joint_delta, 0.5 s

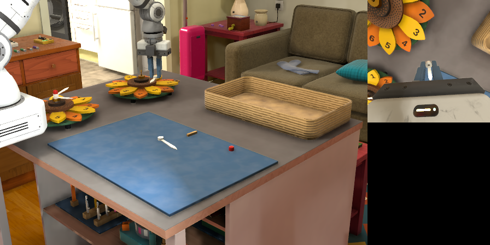R joints 8 41 95 -1 43 -35, 629 -80 129, 0 -1 -100, 47 -88 1, 17. Torso joints 546. Base. Camera -577 -1378 625, 67 65 -36, 69 -73 -2

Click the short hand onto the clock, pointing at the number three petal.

R394557385503561311483
